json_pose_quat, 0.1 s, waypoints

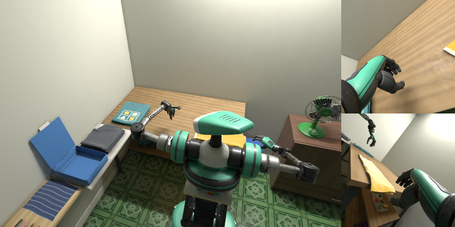R 482 -307 56, 41 60 -69, 39 57 73, 46, tips 15 16 124, 21 77 126, 4 77 125, -12 78 122, -28 80 109. L 531 398 149, 0 0 -100, -100 -1 0, 28, tips 15 -25 124, 21 -68 125, 4 -68 125, -12 -69 122, -28 -71 109. Base. Camera -763 -4 1238, 75 24 -61, 28 -96 -3
{"right": {"position": [0.482, -0.307, 0.056], "rotation": [0.119, 0.270, 0.878, 0.377], "gripper": 0.046, "thumb": [0.015, 0.016, 0.124], "index": [0.021, 0.077, 0.126], "middle": [0.004, 0.077, 0.125], "ring": [-0.012, 0.078, 0.122], "little": [-0.028, 0.080, 0.109]}, "left": {"position": [0.531, 0.398, 0.149], "rotation": [0.002, 0.710, -0.705, -0.001], "gripper": 0.028, "thumb": [0.015, -0.025, 0.124], "index": [0.021, -0.068, 0.125], "middle": [0.004, -0.068, 0.125], "ring": [-0.012, -0.069, 0.122], "little": [-0.028, -0.071, 0.109]}, "base": [0.000, 0.000, 0.000]}

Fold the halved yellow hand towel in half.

{"right": {"position": [0.490, -0.288, 0.024], "rotation": [0.148, 0.266, 0.837, 0.454], "gripper": 0.045}, "left": {"position": [0.531, 0.397, 0.149], "rotation": [-0.002, 0.709, -0.705, -0.001], "ring": [-0.012, -0.068, 0.122]}}
